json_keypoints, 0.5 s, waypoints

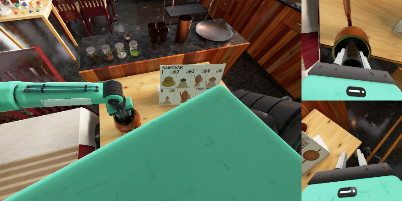R 58 -690 177, 35 -55 -76, -84 -55 0, 34. L 377 -25 216, 0 0 -100, -19 -98 0, 44. Base. Camera 109 -34 769, 43 -24 -87, -49 -87 0
{"right": {"points": [15.7, -624.3, 267.9, 80.6, -675.3, 176.8, 35.6, -704.6, 176.9]}, "left": {"points": [377.1, -24.6, 336.4, 370.8, -56.3, 216.5, 383.2, 6.9, 216.4]}, "base": [0.0, 0.0, 0.000]}

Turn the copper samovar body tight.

{"right": {"points": [16.2, -624.4, 268.0, 81.1, -675.4, 176.9, 36.0, -704.7, 177.1]}, "left": {"points": [376.9, -24.4, 330.7, 357.9, -43.9, 210.7, 395.2, -4.2, 210.7]}}
